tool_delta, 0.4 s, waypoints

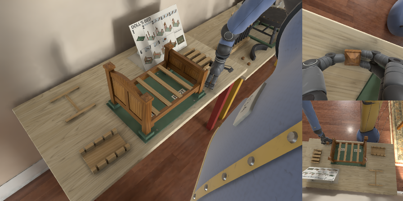R 397 921 916, -1 100 -1, -52 -2 -85, 36, tips 0 -30 158, 15 29 160, -15 29 160. Base. Camera 1694, 2 77 64, 100 -2 0

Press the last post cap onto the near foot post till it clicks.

R499505416500500503485t500513495i500488495m500489496 B500500500
